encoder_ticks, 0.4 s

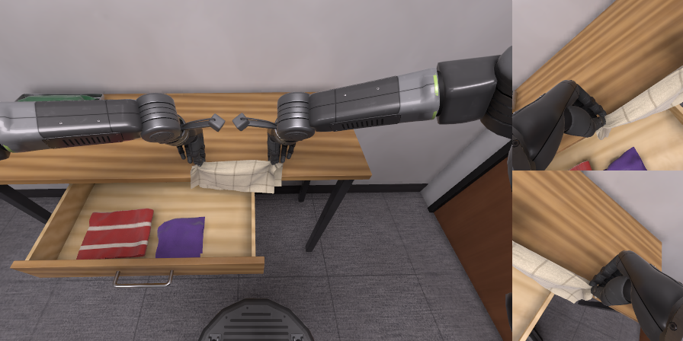R joints 104 23 -117 101 65 -59 89, 496 -45 900, -15 5 -99, 99 2 -14, 0, tips 13 43 124, 21 52 126, 3 49 125, -13 47 122, -28 48 109. L joints 96 43 -107 108 60 -63 77, 494 155 901, -14 -5 -99, -99 -1 14, 0, tips 15 -40 124, 22 -51 126, 4 -43 122, -12 -47 122, -28 -49 109. Torso joints 295. Base. Head 0 50. Camera 89 1 1378, 61 0 -79, 0 -100 0
3230,2310,718,3201,2790,1378,3066,0,13,43,124,21,52,126,3,49,125,-13,47,122,-28,48,109,3143,2541,828,3281,2725,1330,2923,0,15,-40,124,22,-51,126,4,-43,122,-12,-47,122,-28,-49,109,295,0,0,2048,2048,2616

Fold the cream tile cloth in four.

3195,2278,723,3071,2883,1409,2939,0,19,72,109,19,32,117,5,41,121,-13,47,122,-28,49,109,3119,2491,835,3149,2812,1358,2820,0,19,-70,109,19,-31,116,5,-41,121,-12,-48,122,-28,-50,109,295,0,0,2048,2049,2616
